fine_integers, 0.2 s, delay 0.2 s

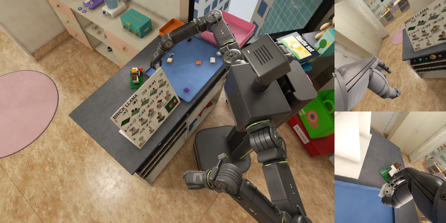R 454 -483 125, -1 1 -100, 97 25 -1, 26, tips 12 18 105, 20 56 106, 6 57 105, -9 35 48, -18 34 43. L 382 299 361, 0 0 -100, -97 26 0, 30, tips 13 -10 104, 12 -69 105, 5 -37 63, -8 -34 55, -17 -32 50. Base. Camera 454 389 1157, -2 -45 -89, -99 15 -6
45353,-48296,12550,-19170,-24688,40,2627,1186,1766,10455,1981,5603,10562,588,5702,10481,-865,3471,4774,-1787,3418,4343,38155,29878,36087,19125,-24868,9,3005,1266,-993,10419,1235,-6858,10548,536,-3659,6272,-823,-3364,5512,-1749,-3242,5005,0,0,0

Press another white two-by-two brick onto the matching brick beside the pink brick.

58250,-52026,14059,-22492,-21848,184,1137,1445,4027,9834,1846,4424,10163,497,4832,10113,-883,3487,4744,-1748,3420,4343,38143,29901,36079,19117,-24863,17,3019,1209,-987,10493,1237,-6868,10549,538,-3658,6280,-825,-3368,5448,-1724,-3246,5017,0,-3,3
